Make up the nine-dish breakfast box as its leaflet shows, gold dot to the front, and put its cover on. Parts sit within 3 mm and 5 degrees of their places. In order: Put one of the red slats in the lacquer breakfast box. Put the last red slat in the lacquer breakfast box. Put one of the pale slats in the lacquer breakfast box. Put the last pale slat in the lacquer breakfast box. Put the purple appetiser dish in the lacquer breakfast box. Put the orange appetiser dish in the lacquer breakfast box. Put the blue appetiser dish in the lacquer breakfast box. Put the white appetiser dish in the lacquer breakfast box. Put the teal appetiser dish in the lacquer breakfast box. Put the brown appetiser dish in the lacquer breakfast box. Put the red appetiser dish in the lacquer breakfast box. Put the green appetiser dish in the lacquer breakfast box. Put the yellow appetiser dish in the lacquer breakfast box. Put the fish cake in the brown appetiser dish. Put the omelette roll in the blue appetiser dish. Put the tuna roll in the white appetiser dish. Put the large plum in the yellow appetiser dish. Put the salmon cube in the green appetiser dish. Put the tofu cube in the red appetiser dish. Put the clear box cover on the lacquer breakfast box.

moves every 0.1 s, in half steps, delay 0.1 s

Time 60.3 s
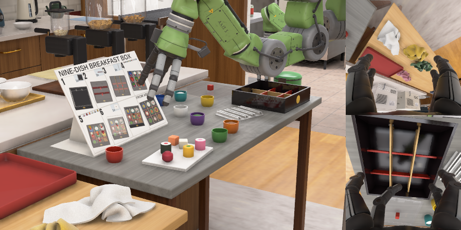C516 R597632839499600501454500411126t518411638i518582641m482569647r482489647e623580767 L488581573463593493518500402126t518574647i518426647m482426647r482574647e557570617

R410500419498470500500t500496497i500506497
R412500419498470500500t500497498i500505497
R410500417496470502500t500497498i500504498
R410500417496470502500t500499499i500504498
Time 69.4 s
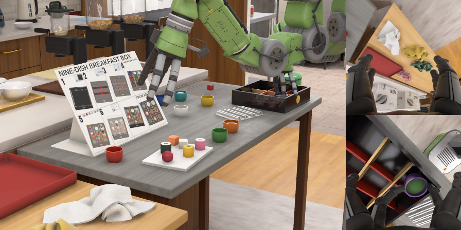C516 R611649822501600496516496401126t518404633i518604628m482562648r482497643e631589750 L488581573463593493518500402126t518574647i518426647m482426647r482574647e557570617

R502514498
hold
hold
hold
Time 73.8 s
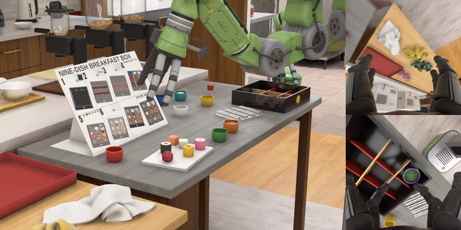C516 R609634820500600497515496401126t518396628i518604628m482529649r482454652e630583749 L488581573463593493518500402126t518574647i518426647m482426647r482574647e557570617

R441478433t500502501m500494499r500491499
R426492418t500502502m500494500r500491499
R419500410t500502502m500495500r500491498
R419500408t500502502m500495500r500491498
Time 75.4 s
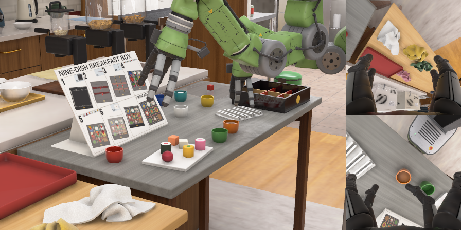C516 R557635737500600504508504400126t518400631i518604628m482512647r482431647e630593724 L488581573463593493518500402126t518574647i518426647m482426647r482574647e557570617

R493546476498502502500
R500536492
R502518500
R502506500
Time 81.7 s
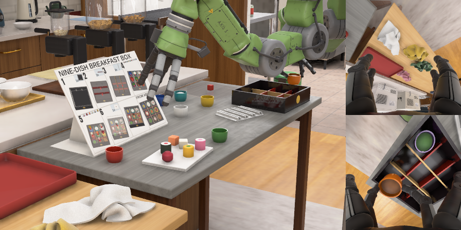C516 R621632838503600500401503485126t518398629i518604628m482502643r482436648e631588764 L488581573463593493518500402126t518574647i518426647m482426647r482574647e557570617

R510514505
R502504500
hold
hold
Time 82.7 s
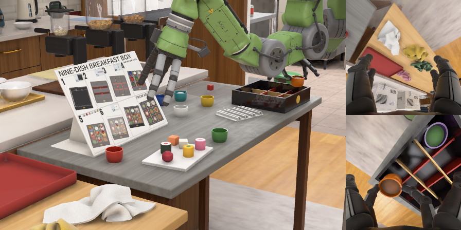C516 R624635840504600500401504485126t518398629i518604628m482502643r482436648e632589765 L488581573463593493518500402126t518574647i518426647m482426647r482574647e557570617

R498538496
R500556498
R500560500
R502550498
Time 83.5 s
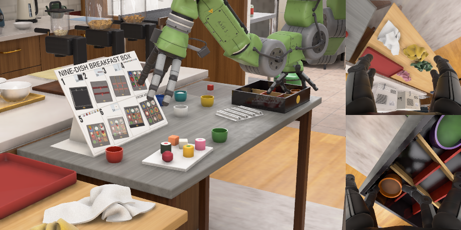C516 R623651840504600500401503485126t518398629i518604628m482502643r482436648e632593764 L488581573463593493518500402126t518574647i518426647m482426647r482574647e557570617

Rt500504503m500507503r500500501
Rt500500499m500508503r500501500
Rt500500499m500508503r500501500
Rt500499499m500506503
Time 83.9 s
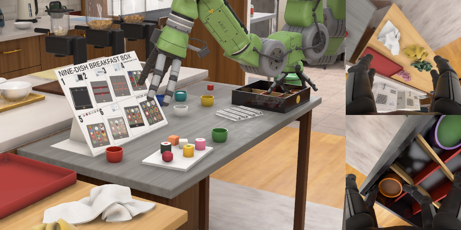C516 R623651840504600501401504485126t518399630i518604628m482507645r482436648e632593763 L488581573463593493518500402126t518574647i518426647m482426647r482574647e557570617

Rt500501501m500502502
Rt500502502m500500502
Rm500500501r500501500
hold
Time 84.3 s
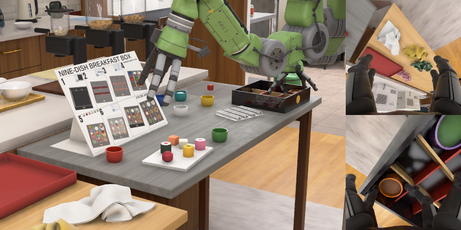C516 R623651840504600501401504485126t518400631i518604628m482509647r482436648e632593763 L488581573463593493518500402126t518574647i518426647m482426647r482574647e557570617

hold
R502486498m500501499
R502470498m500502499
R502452500m500501499
R502440500
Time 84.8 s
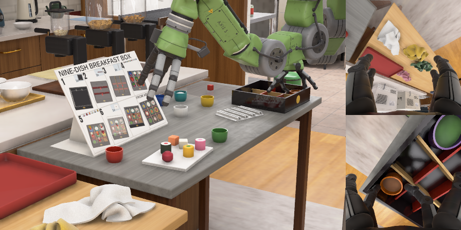C516 R623647840504600501401504485126t518400631i518604628m482509646r482437648e632592764 L488581573463593493518500402126t518574647i518426647m482426647r482574647e557570617

R500438498r500499499
R500442498r500498499
R502454500
R502468500
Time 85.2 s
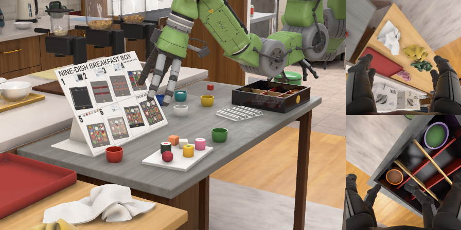C516 R623635840503600501401504485126t518400631i518604628m482510646r482436647e632589765 L488581573463593493518500402126t518574647i518426647m482426647r482574647e557570617

hold
hold
hold
hold
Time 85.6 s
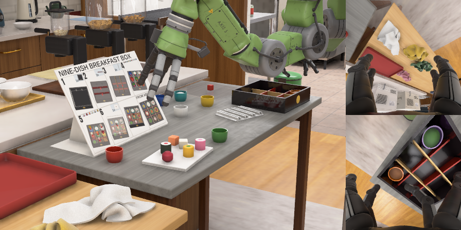C516 R623632840504600501401504485126t518400631i518604628m482510646r482435647e632588766 L488581573463593493518500402126t518574647i518426647m482426647r482574647e557570617

B503501503
B512503511
R500498500 B524506522
B535510532
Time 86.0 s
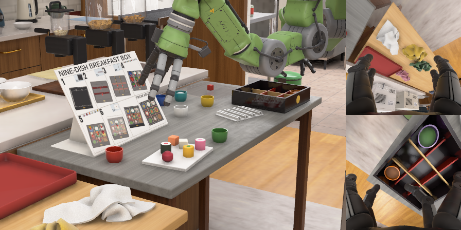C516 R618631840503600501402503483126t518400631i518604628m482510646r482435647e629588766 L488580571463592493521500402126t518574647i518426647m482426647r482574647e556570617

B544512540
B550514545
B551515547
B549514545
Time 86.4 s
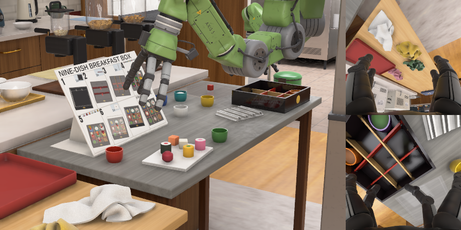C516 R577632844503600501404504471126t518400631i518604628m482510646r482435647e601587771 L481581561464593488532500405126t518574647i518426647m482426647r482574647e545570614

B543512540
B535510532
B523507522
B511503511
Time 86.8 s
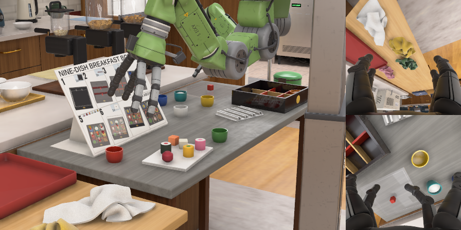C516 R541631842504600501408504461126t518400631i518604628m482510646r482435647e571588772 L476582550466593484542500409126t518574647i518426647m482426647r482574647e534570610

hold
hold
hold
hold
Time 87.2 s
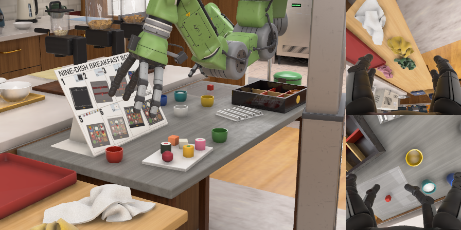C516 R539631842503600501409503460126t518400631i518604628m482510646r482435647e566588772 L478581549466593484543500410126t518574647i518426647m482426647r482574647e532570609

hold
hold
hold
hold
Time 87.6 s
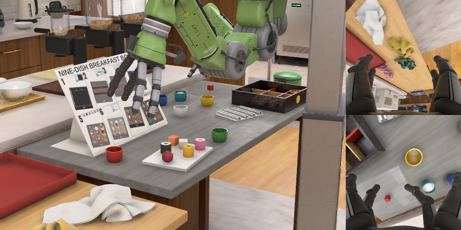C516 R538632842504600501409504460126t518400631i518604628m482510646r482435647e566587772 L476581549466593484543500410126t518574647i518426647m482426647r482574647e532570609

hold
hold
Rt500505504m500504499r500505500
Rt500501501m500505501r500509502
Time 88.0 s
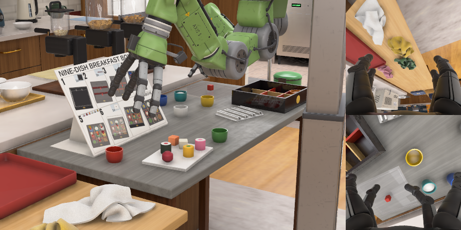C516 R538631842503600501409504460126t518400631i518604628m482510646r482435647e566588772 L477581549466593484543500410126t518574647i518426647m482426647r482574647e532570609

Rt500499500m500508503
Rt500498498m500508502r500509501
Rt500497498m500508502r500509501
Rt500497497m500508502r500509501
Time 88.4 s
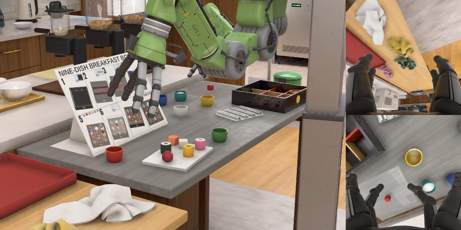C516 R538631842503600501409504460126t518400631i518604628m482519648r482447649e566587772 L476581549466593484543500410126t518574647i518426647m482426647r482574647e532570609

Rt500498498m500508502r500509501
Rt500498498m500508501r500509500
Rt500500499m500509501r500509500
Rt500501500m500509501r500509500
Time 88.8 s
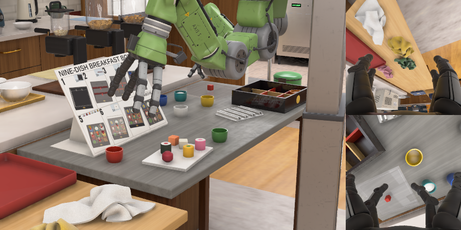C516 R538631842503600501409504460126t518398629i518604628m482527650r482456649e566587772 L477581549466593484543500410126t518574647i518426647m482426647r482574647e532570609

Rt500501501m500509501r500509500
Rt500502501m500509500r500509499
R500498498t500502502m500509500r500509499
R484500495500498500500t500501501m500509500r500508499
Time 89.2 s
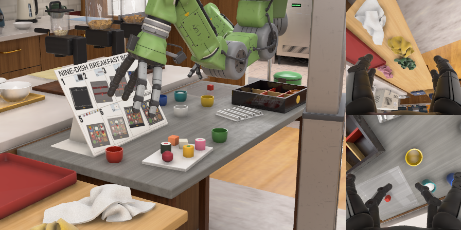C516 R538631842503600501409504460126t518400630i518604628m482538651r482467649e566587772 L476581549466593484543500410126t518574647i518426647m482426647r482574647e532570609

R466500494500496502500t500502501m500509500r500506500
R442500489498494504500t500501501m500509500r500506500
R423498486498490504500m500509500r500506500
R403500481498488504500t500502501m500509499r500506499
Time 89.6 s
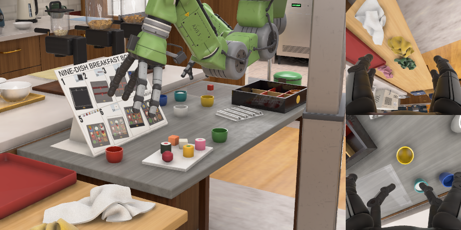C516 R529632840502600500410502456126t518401631i518604628m482548651r482473648e563587773 L476581549466593484543500410126t518574647i518426647m482426647r482574647e532570609

R389500478498488506500t500501501m500509499r500506500
R383502476498486506500m500509498r500506499
R389506478498486506500t500501501m500509498r500506499
R415526484500490506500t500500501m500509498r500506499
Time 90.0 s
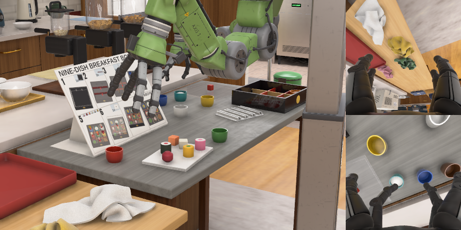C516 R502633835499600498415499447126t518402632i518604628m482559649r482481648e549582776 L476581549466593484543500410126t518574647i518426647m482426647r482574647e532570609

R446546489500494506500t500499500m500509498r500506500
R476548495t500499499m500507498r500505499
R496534500t500496496r500504499
R504518500
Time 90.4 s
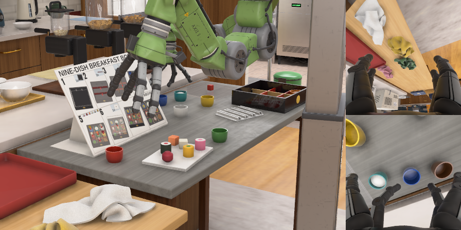C516 R494641834498600498417497444126t518402632i518604628m482567647r482487647e546581777 L476581549466593484543500410126t518574647i518426647m482426647r482574647e532570609

Rt500499499
Rr500501500
hold
R502502500t500501501
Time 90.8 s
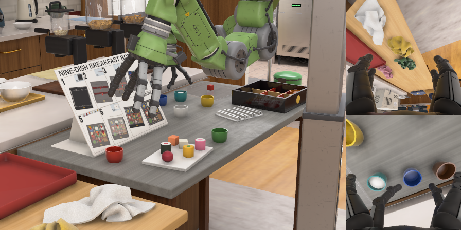C516 R494642834497600498417496445126t518400631i518604628m482569647r482488646e546582776 L476581549466593484543500410126t518574647i518426647m482426647r482574647e532570609

R504512500
R504522498
R504532498
R504538500
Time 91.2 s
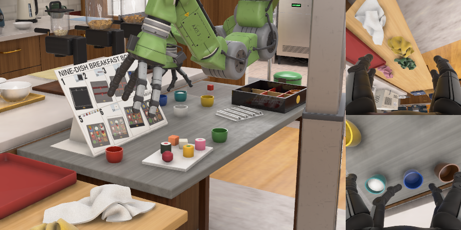C516 R494646834497600498417496445126t518401631i518604628m482569647r482489646e546583776 L476581549466593484543500410126t518574647i518426647m482426647r482574647e532570609

R504534500
R502524500
hold
R502502498
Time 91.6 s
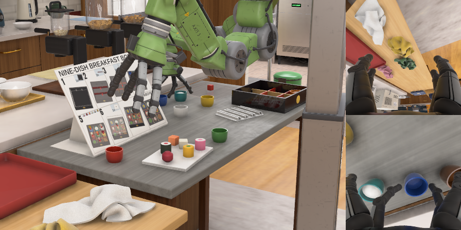C516 R495653834497600498417496445126t518401631i518604628m482569647r482489646e546583776 L476581549466593484543500410126t518574647i518426647m482426647r482574647e532570609

hold
hold
Rt500506505m500499500r500508497
Rt500502502m500493502
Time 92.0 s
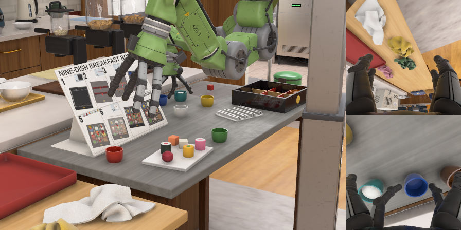C516 R495653834497600498417496445126t518401631i518604628m482569647r482489646e546583776 L476581549466593484543500410126t518574647i518426647m482426647r482574647e532570609

Rt500499499m500493502r500508497
Rt500496496m500493501
R502498500t500496497m500494501r500503498
Rt500499499m500494501r500505497
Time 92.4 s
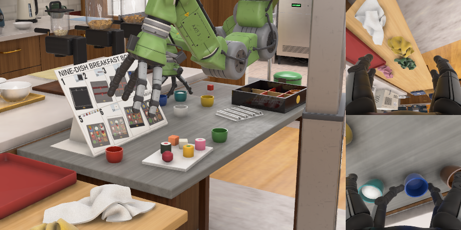C516 R495653834497600498417496445126t518400631i518604628m482564648r482495644e546583776 L476581549466593484543500410126t518574647i518426647m482426647r482574647e532570609

Rr500507496
Rt500499499
Rt501500500r500507497
Rt500501500
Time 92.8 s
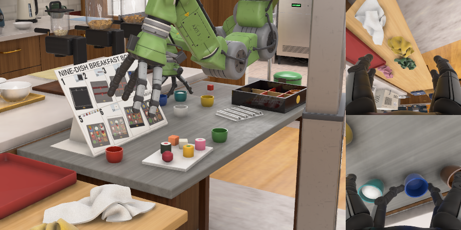C516 R495653834497600498417496445126t519400631i518604628m482564648r482496643e546583776 L476581549466593484543500410126t518574647i518426647m482426647r482574647e532570609

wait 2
R502480500
R502458500
R504434498
R510422497
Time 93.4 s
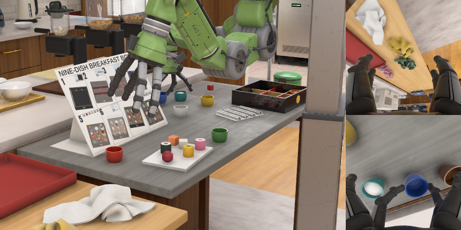C516 R495648834497600498417496445126t518401631i518604628m482564648r482497643e546583776 L476581549466593484543500410126t518574647i518426647m482426647r482574647e532570609

R540422500500504500500
R574436500500510498500
R606464500498516498500
R624488500498518500500
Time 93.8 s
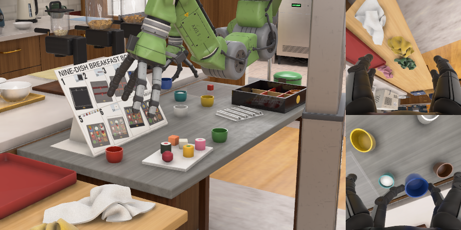C516 R505632834496600500414497448126t518401631i518604628m482564648r482497643e554586773 L476581549466593484543500410126t518574647i518426647m482426647r482574647e532570609

R634500501498518500500
R634500501498518498500
R632500499498518498500
R632502499498518498500
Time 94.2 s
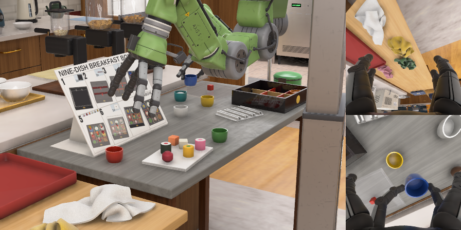C516 R529632834496600500409496459126t518401631i518604628m482564648r482497643e565590768 L477581549466593484543500410126t518574647i518426647m482426647r482574647e532570609

R632502499498520498500
R632502501498520498500
R632502501498518498500
R628500501500518498500
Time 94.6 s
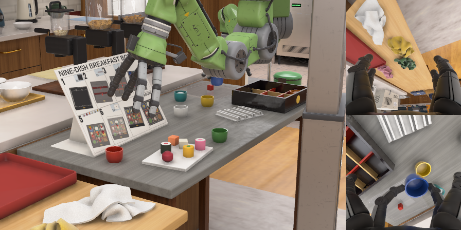C516 R560632834495600500404495473126t518401631i518604628m482564648r482497643e578592762 L476581549466593484543500410126t518574647i518426647m482426647r482574647e532570609

R612500500500516498500
R592504499498512498500
R558516499498508498500
R528524499
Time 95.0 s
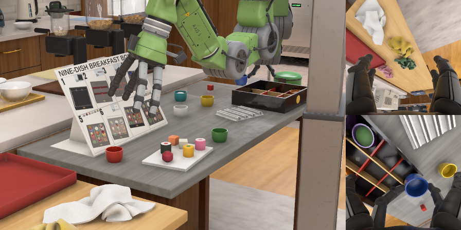C516 R582632834496600499401496483126t518401631i518604628m482564648r482497643e584593761 L477581549466593484543500410126t518574647i518426647m482426647r482574647e532570609

R510518501
hold
hold
R502498498
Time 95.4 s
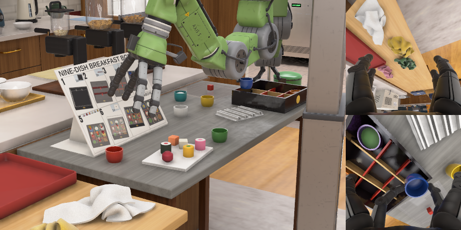C516 R584636834496600499401496484126t518401631i518604628m482564648r482497643e584594760 L476581549466593484543500410126t518574647i518426647m482426647r482574647e532570609

R502502498
R502518498
R502538500
R502554500
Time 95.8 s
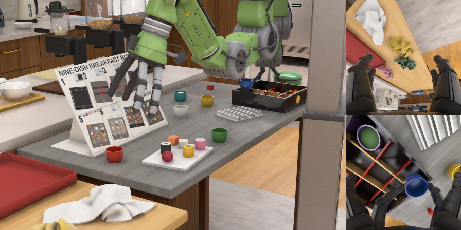C516 R584637834496600499401496484126t518401631i518604628m482564648r482497643e584594760 L477581549466593484543500410126t518574647i518426647m482426647r482574647e532570609

R502560500
R502550500
R502534498
R502516498
